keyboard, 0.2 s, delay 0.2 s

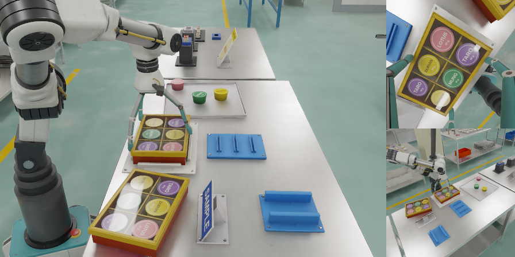R -122 555 934, 1 100 0, -100 1 5, 175, tips 0 -108 192, 85 51 196, -85 52 195. Base. Camera 598, 0 50 87, 100 1 0

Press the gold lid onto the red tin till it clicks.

-
